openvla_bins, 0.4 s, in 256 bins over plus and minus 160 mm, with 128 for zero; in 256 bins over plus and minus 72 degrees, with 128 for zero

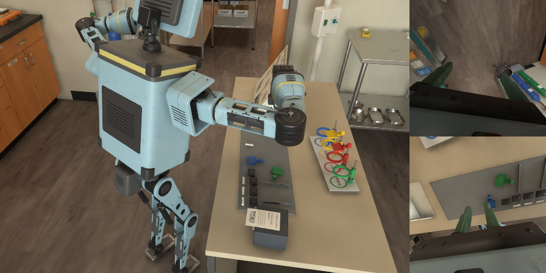R 303 -72 1393, 2 80 59, -9 59 -80, 29. L -296 -441 1788, -10 65 75, -77 -53 36, 110. Base. Camera 992, -1 -80 -60

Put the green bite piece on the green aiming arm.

128 128 128 128 128 128 67 128 128 128 128 128 128 255 128 128 116
